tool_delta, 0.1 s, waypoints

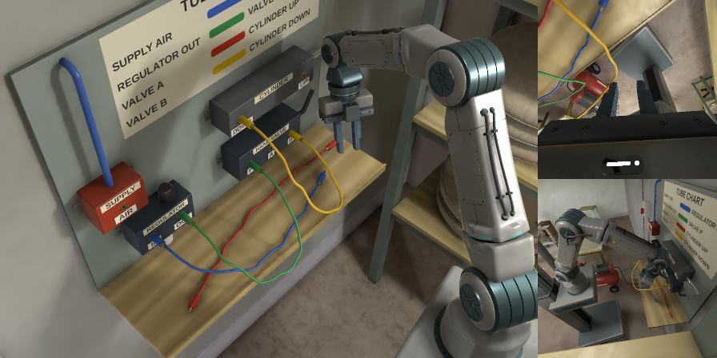R 171 988 971, 11 94 -33, 96 -2 26, 27. Base. Camera 1179, -1 75 66, 100 1 0

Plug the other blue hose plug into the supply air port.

R543519516507499519500 B500500499
